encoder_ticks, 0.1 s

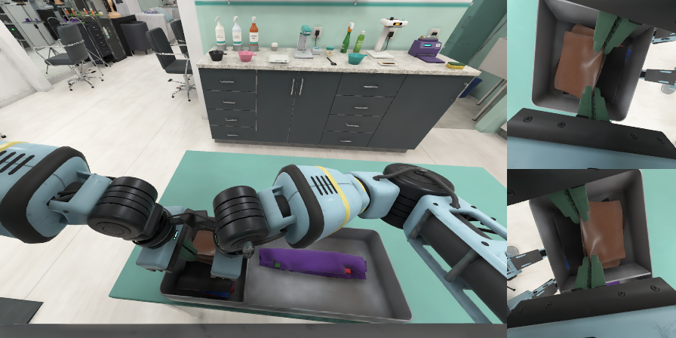R joints 97 10 -87 119 -111 87 23, 322 65 909, 6 22 -97, 99 -10 4, 3. L joints 132 46 -123 138 83 -55 -6, 330 146 907, 1 -22 -98, -99 10 -3, 3. Torso joints 434. Base. Head 0 46. Camera 179 0 1346, 70 0 -72, 0 -100 0
3150,2161,1063,3405,780,3042,2309,3,3549,2571,646,3621,2993,1425,1980,3,434,0,0,2048,2048,2570

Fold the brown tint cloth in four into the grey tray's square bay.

3133,2154,1042,3422,755,3042,2334,4,3526,2574,630,3646,2938,1425,2021,4,434,0,0,2048,2047,2570
